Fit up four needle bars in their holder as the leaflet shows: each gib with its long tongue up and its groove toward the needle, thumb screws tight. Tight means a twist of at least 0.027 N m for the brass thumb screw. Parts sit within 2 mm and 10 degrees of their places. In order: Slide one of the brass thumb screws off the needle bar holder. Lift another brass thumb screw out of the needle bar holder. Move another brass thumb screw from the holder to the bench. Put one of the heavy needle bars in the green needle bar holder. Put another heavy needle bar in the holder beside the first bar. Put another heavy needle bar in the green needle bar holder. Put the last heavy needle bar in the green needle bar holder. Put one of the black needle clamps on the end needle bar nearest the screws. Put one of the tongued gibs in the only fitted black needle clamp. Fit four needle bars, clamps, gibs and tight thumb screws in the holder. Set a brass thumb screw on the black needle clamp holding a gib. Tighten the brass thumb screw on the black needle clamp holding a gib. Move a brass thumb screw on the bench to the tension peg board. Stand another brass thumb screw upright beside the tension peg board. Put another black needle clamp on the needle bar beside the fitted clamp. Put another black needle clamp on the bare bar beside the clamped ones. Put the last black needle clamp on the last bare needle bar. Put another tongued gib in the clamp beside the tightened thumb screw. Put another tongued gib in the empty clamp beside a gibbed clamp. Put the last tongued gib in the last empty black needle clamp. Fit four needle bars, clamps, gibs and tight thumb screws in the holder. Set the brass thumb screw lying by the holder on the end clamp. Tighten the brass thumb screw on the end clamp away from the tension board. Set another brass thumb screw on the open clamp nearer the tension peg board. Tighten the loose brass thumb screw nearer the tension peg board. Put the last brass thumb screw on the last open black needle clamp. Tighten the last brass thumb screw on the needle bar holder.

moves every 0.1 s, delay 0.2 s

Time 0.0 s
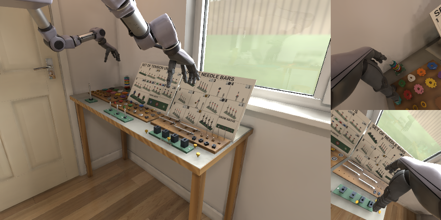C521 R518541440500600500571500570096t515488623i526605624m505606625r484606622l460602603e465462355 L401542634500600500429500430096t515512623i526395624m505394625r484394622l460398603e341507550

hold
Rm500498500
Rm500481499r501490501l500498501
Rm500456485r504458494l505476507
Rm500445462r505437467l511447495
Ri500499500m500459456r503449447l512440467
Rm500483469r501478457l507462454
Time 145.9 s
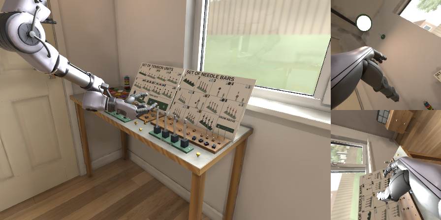C521 R487559443577478560561555442030t515516625i523578626m505544574r489540566l473538560e409498383 L347495531551537578468592477096t515512623i526395624m505394625r484394622l460398603e283477419

R491466557506476497500t500509500i500494500
R487466559504475497500t500504500i500494500
R484468559502474497500t500505500
R483472553500475497500t500503499i500496499
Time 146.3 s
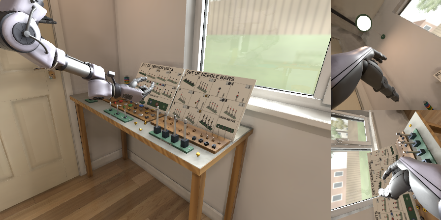C521 R484545467554468578576558471014t515525625i522565626m505544574r489540566l473538560e406498385 L347495531551537578468592477096t515512623i526395624m505394625r484394622l460398603e283477419

R488483534498482497500t500508498i499492498m500500498r500500499l500500499
R493493519497489498500t500502500i500501500m500500501r500500501l500499500
R495497513497492499500m500500501l500499500
R495496513498492499500m500500501r500500501l500500501
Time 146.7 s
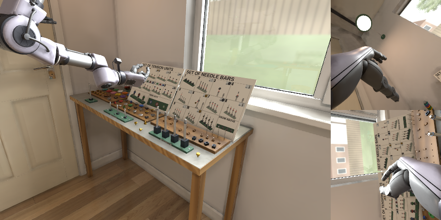C521 R478534488526465590583555497005t515531624i522559625m505544574r489540566l473538559e404499388 L347495531551537578468592477096t515512623i526395624m505394625r484394622l460398603e283477419

R494496513498492499500i500501500
R494497513497493499500
R494497513497493499500
R495497513497493499500e510502498
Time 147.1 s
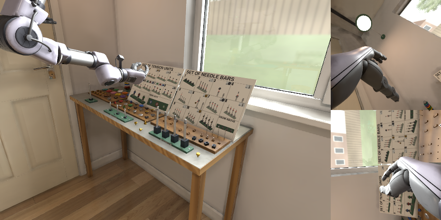C521 R475533494515468594584554504007t515531625i522562626m505544574r489540567l473537560e404500389 L347495531551537578468592477096t515512623i526395624m505394625r484394622l460398603e283477419

R495497513498493499500e503503503
R495496513497493499500e490504513
R492498515494492499500e485503517
R491499516491491499500
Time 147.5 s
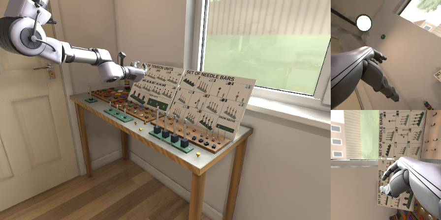C521 R473531499506472596584553511007t515531625i522562625m505544574r489540567l473537560e406501390 L348495531551537578468592477096t515512623i526395624m505394625r484394622l460398603e283477419

R492500516489490498500
R492500516489490498500
R492500517489489498500
R493504515486489498500
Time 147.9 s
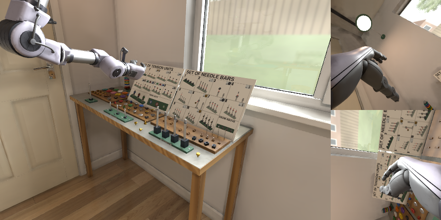C521 R469531506493483598583554515007t515531625i522562625m505544574r489540567l473537560e403502395 L347495531551537578468592477096t515512623i526395624m505394625r484394622l460398603e283477419

R495509513480489497500
R498517506473491497500
R503524498470493497500
R509527489468495497500
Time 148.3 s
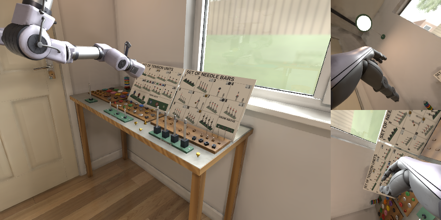C521 R465534512477504597582555517007t515531625i522562625m505544574r489540567l473537560e405504399 L347495531551537578468592477096t515512623i526395624m505394625r484394622l460398603e283477419

R514527481468498496500
R518526472467501495500
R522526463465504494500
R526522456465507493500
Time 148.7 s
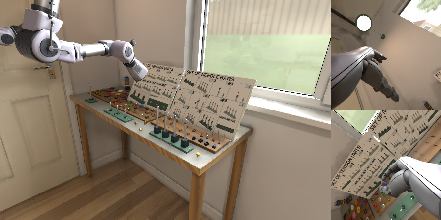C521 R468546508472547584583555498007t515531625i522562625m505544574r489540567l473537560e409507404 L347495531551537578468592477096t515512623i526395624m505394625r484394622l460398603e283477419

R528517451466509492500
R527511449468510492500
R527509447469510491500
R526509447471509491500
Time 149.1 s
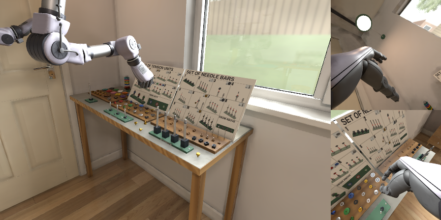C521 R478557489483583554586539467007t515531625i522562625m505544574r489540567l473537560e416508405 L347495531551537578468592477096t515512623i526395624m505394625r484394622l460398603e283477419

R524511450474508492500
R521513457478506493500
R516515465483504495500
R509514477489502497500
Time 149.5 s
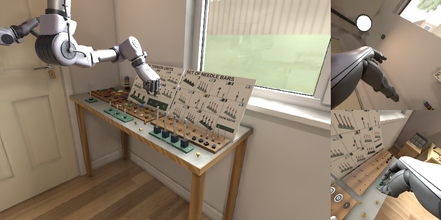C521 R489561466498598518582511445007t515531625i522562625m505544574r489540567l473537560e423509403 L347495531551537578468592477096t515512623i526395624m505394625r484394622l460398603e283477419

R505511488494501498500
R502507496497500499500
hold
hold
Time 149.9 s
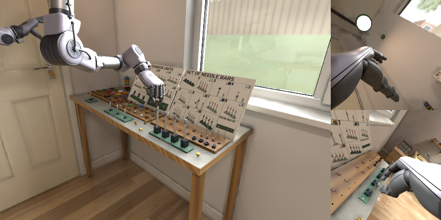C521 R494566454504600500580497441007t515531625i522562625m505544574r489540567l473537560e427509401 L347495531551537578468592477096t515512623i526395624m505394625r484394622l460398603e283477419

hold
R501502501
R502505502
R503507503
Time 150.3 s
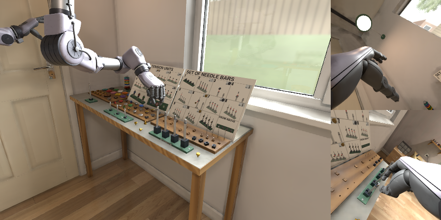C521 R495567454504600499580496441007t515531625i522562625m505544574r489540567l473537560e427509402 L347495531551537578468592477096t515512623i526395624m505394625r484394622l460398603e283477419

R503509503
R502509501
R501508500
R500506500
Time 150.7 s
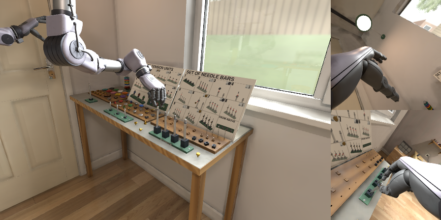C521 R496570455504600499580496441007t515531625i522562625m505544574r489540567l473537560e428509403 L347495531551537578468592477096t515512623i526395624m505394625r484394622l460398603e283477419

R500505500
hold
hold
hold
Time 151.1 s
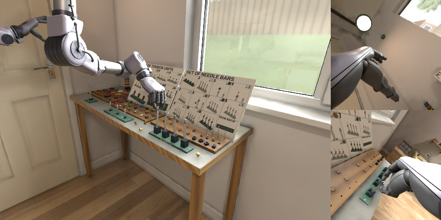C521 R496573455504600499580496441007t515531625i522562625m505544574r489540567l473537560e429510404 L347495531551537578468592477096t515512623i526395624m505394625r484394622l460398603e283477419

hold
Rt500503500i500499500
Rt500506500i500496500
hold
Rt500505500i500496500
Rt500502500i500499500l500500499
Rt500506498i499495498m500500498r500500498l500500498
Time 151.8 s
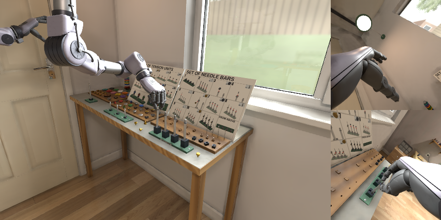C521 R496573455504600499580496441001t515536625i521559625m505544574r489540567l473537560e429510404 L347495531551537578468592477096t515512623i526395624m505394625r484394622l460398603e283477419

Rt501509497i500491497m500500497r500500497l500500497
Rm500500497r500500497
Rm500500497r500500497l500500497
Rm500500497r500500497
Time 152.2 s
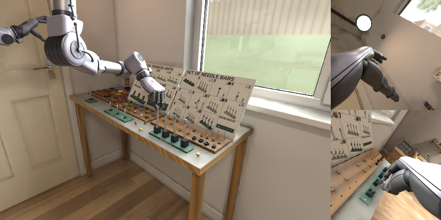C521 R496573455504600499580496441000t515539624i521556625m505544573r489540565l473538558e429510404 L347495531551537578468592477096t515512623i526395624m505394625r484394622l460398603e283477419

Rm500500497r500500497l500500498
Rm500500497r500500497l500500498
R498500499500497500500
R497499499500494500500m500500497r500501497l500501498
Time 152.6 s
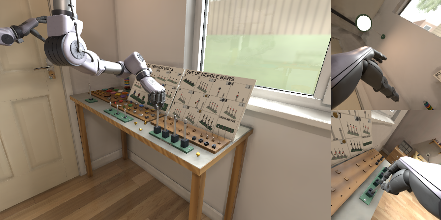C521 R496573455504600499580496441000t514539624i521556625m505544569r489540561l473538555e429510404 L347495531551537578468592477096t515512623i526395624m505394625r484394622l460398603e283477419

R496499498500489500500
R497499498500484500500m500500497r500501498l500501498
R498500498500478500500
R500500498500474500500m500501498r500501499l500501499
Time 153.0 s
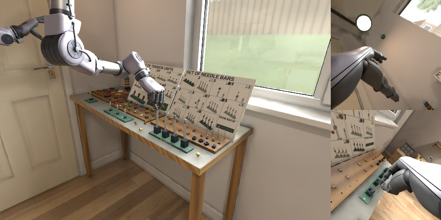C521 R495572455504600499585496448000t514539624i521556625m505544565r488541558l473538553e427509401 L347495531551537578468592477096t515512623i526395624m505394625r484394622l460398603e283477419

R501500499500471500500
R502499499500470500500
R501499499501469500500
R501500499501468500500
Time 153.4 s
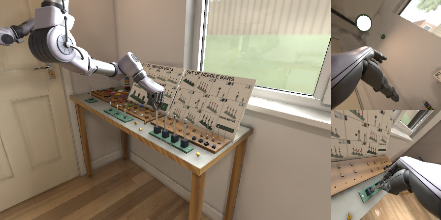C521 R494573454504600500598496481000t514539624i521556625m505545563r488542556l472539551e426505391 L347495531551537578468592477096t515512623i526395624m505394625r484394622l460398603e283477419

R501500500501468500500
R502499500501468500500
R502499500500468500500
R501500500500468501500
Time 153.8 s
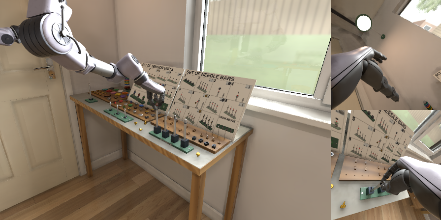C521 R495573454504600502596496526000t514539624i521556625m505545563r488542556l472539551e430499379 L347495531551537578468592477096t515512623i526395624m505394625r484394622l460398603e283477419

R501500500501467501500
R502499500501468500500
R502499500500469500500
R501499501500468501500
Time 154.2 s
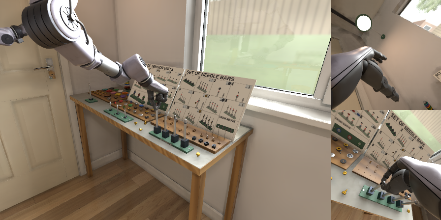C521 R495573454502600503574496567000t514539624i521556625m505545563r488542556l472539551e441492371 L347495531551537578468592477096t515512623i526395624m505394625r484394622l460398603e283477419

R501500500500468501500
R501500500500469500500
R501500501500470501500
R501500501500471501500
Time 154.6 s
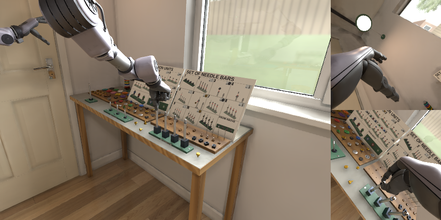C521 R495573454501600504537496593000t514539624i521556625m505545563r488542556l472539551e454486367 L347495531551537578468592477096t515512623i526395624m505394625r484394622l460398603e283477419

R501499501500473501500
R501499501499475501500t503507498r500501499l500501499
R500500500499478501500
R500499501500480501500
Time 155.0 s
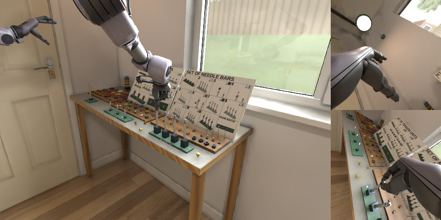C521 R496573455500600504496496600000t514539624i521556625m505545563r488542556l472539551e470479369 L347495531551537578468592477096t515512623i526395624m505394625r484394622l460398603e283477419

R500499500500486501500
R501499501500491501500
hold
R500500500
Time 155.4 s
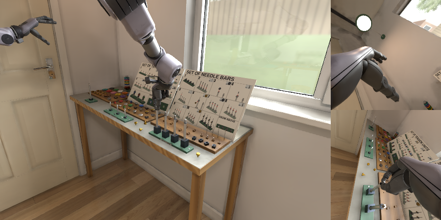C521 R496572455498600504469496595000t515539624i521556625m505545563r488543555l472540551e478476372 L347495531551537578468592477096t515512623i526395624m505394625r484394622l460398603e283477419

hold
hold
R500500500500497500500
R500500500500495500500
R500501500500496500500
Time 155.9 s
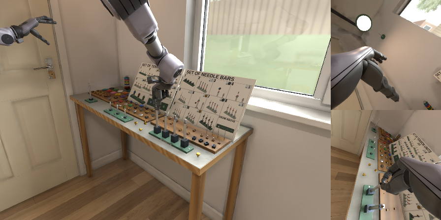C521 R496572455497600504466496594000t515539624i521556625m505545563r488543555l472540550e479476373 L347495531551537578468592477096t515512623i526395624m505394625r484394622l460398603e283477419

R500503500
R500504500
R500504500
R500504500
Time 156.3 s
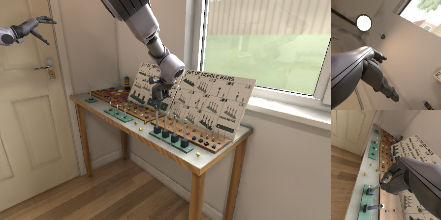C521 R496573455497600504461496592000t515539624i521556625m505545563r488543555l472540550e479477374 L347495531551537578468592477096t515512623i526395624m505394625r484394622l460398603e283477419

R500504500
hold
R500501500
hold
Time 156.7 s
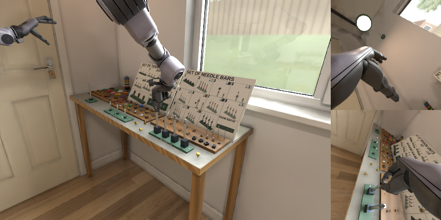C521 R496575455497600503461496592000t515539624i521556625m505545563r488543555l472540550e478479375 L347495531551537578468592477096t515512623i526395624m505394625r484394622l460398603e283477419

hold
Rt501506498i499495498
Rt500502499i500498499
Rt500499500i500501500
hold
Rt500499500i500501500
Ri500501500
Rt500497500i500503500
Rt501492500i501506500m500499503r500499503l500499502
Rt500493500m500499507r500497506l501498505
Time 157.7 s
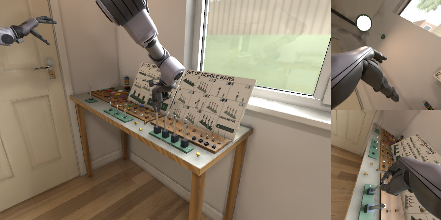C521 R496575455497600504461496592000t515537624i521558625m505545563r488543555l472540550e478479375 L347495531551537578468592477096t515512623i526395624m505394625r484394622l460398603e283477419

Rt500495500m500498507r500498508l501498506
Rm500500506r500499506l500498505
Rm500500505r500500504l500499504
Rr500500503
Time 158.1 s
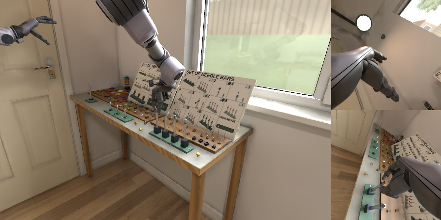C521 R496575455497600503461496592008t515530624i522563625m505543569r489540561l473538555e478479375 L347495531551537578468592477096t515512623i526395624m505394625r484394622l460398603e283477419

R500498500
R500496500
R501493500l500500501
R502491500
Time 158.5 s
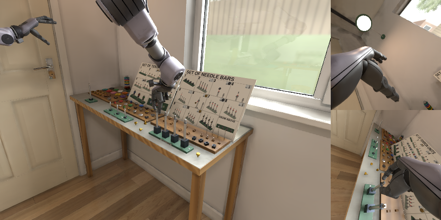C521 R496575455497600503461496592009t515529624i522564625m505543574r489540566l473537559e478479375 L347495531551537578468592477096t515512623i526395624m505394625r484394622l460398603e283477419

R508490501
R515491503
R522494504
R524496504
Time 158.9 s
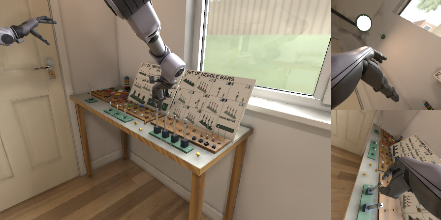C521 R497571455497600503461496592009t515529624i522564625m505543574r489540566l473537560e481475374 L347495531551537578468592477096t515512623i526395624m505394625r484394622l460398603e283477419

R520498503
R515499502
R508500501
hold
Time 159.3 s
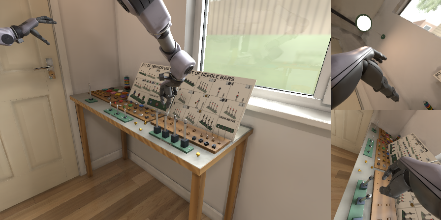C521 R506569456497600504461496592009t515529624i522564625m505543574r489540566l473537560e487473378 L347495531551537578468592477096t515512623i526395624m505394625r484394622l460398603e283477419

hold
hold
B497498504
B489490514
B477480529
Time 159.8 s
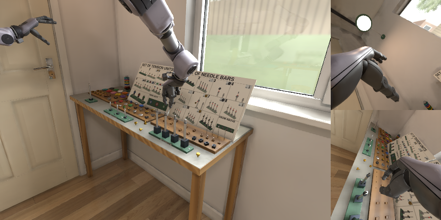C521 R508569457497600504461496592009t515529624i522564625m505543574r489540566l473537560e487473379 L347495531551537578468592477096t515512623i526395624m505394625r484394622l460398603e283477419

B466470543
B460464552
B457461556
B458462555
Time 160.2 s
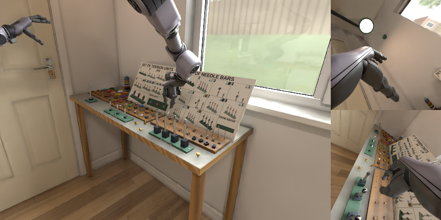C521 R510569456497600503454496589009t515529624i522564625m505543574r489540566l473537560e495473377 L344495518545537581470592475096t515512623i526395624m505394625r484394622l460398603e288477401

B463467548
B471474538
B483485522
hold
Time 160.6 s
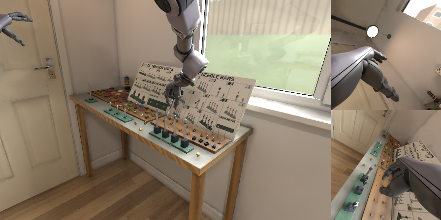C521 R513569454497600503441496581009t515529624i522564625m505543574r489540566l473537560e511474374 L340495489531537587474592470096t515512623i526395624m505394625r484394622l460398603e303477366

hold
hold
hold
hold
